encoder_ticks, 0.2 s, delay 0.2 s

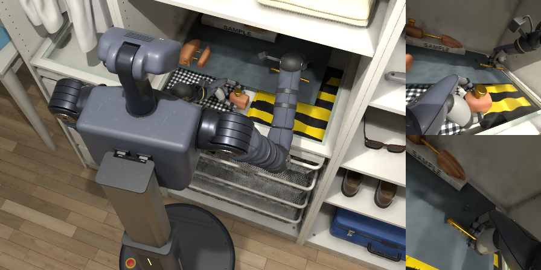R joints 17 22 1 104 16 -83 11, 562 -334 1002, 1 0 -100, 99 -14 1, 6, tips 15 36 124, 23 57 125, 6 57 125, -9 41 58, -21 40 53. L joints 11 6 -49 101 18 -39 62, 427 -170 979, -9 -83 -56, -99 12 -1, 46, tips 16 -16 124, 24 -77 125, 7 -78 126, -10 -43 56, -22 -42 51. Torso joints 844. Base. Camera -547 -357 2424, 48 16 -86, 26 -97 -4
2239,2294,2063,3227,2231,1103,2170,6,15,36,124,23,57,125,6,57,125,-9,41,58,-21,40,53,2176,2122,1491,3192,2253,1604,2757,46,16,-16,124,24,-77,125,7,-78,126,-10,-43,56,-22,-42,51,844,0,0,2048

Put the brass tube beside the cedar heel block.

2052,2281,2109,3445,2210,1057,2207,0,16,51,119,22,51,123,5,50,122,-10,42,56,-21,41,52,2175,2121,1490,3184,2253,1604,2757,31,18,-54,112,21,-55,120,6,-58,120,-10,-43,56,-21,-41,51,845,0,0,2048
